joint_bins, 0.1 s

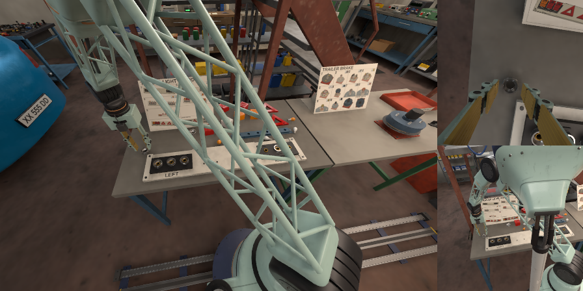R joints -42 42 99 0 39 42, 623 542 53, 0 1 -100, 0 -100 -1, 57. Torso joints 111. Base. Camera 56 199 675, 63 -10 -77, -15 -99 0

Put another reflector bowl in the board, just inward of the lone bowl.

128 129 129 128 126 128 83 128 128 128 128
